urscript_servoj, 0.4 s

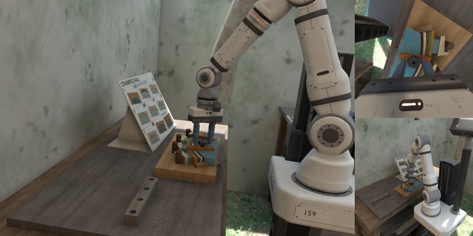R joints 106 15 129 -1 36 -140, -52 -373 119, -1 0 -100, 56 -83 0, 43. Torso joints 469. Base. Camera 963 -255 457, -95 -20 -25, -23 97 7
servoj([1.8578, 0.2531, 2.2489, -0.0111, 0.6340, -2.4416])
rq_move(155)
set_torso([0.469])
set_base([0.000, 0.000, 0.0000])

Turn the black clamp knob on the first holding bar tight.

servoj([1.8580, 0.2537, 2.2488, -0.0111, 0.6333, -2.4360])
rq_move(247)
